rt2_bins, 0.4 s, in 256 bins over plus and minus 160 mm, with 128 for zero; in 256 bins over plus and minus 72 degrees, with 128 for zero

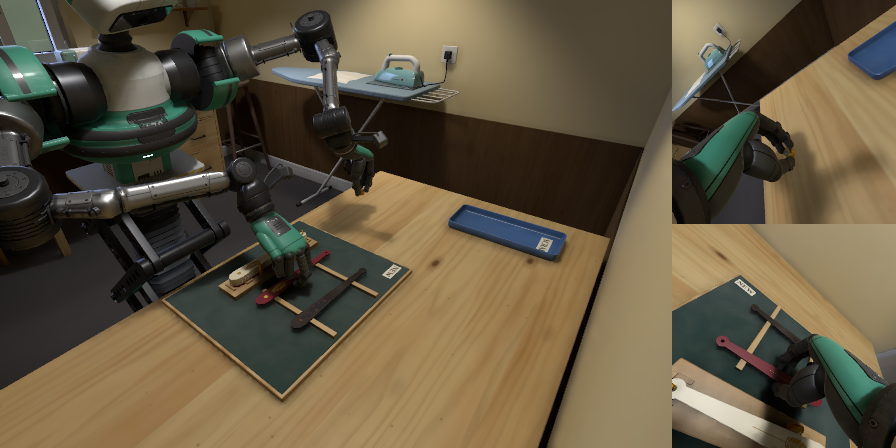R 543 4 27, 0 0 -100, 100 0 0, 17, tips 15 31 125, 24 62 126, 7 63 125, -10 40 65, -22 39 58. L 491 305 87, 0 2 -100, 14 -99 -2, 11, tips 15 -33 124, 24 -59 125, 6 -59 125, -10 -41 61, -21 -40 56. Base. Camera 981 -398 508, -54 66 -52, 78 63 -1

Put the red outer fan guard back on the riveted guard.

0 128 128 133 128 128 128 250 128 128 128 128 128 128 128 128 128 127 129 126 129 128 127 128 128 128 128 128 128 255 128 128 128 128 128 128 128 128 128 128 128 128 128 128 128 128 128 128
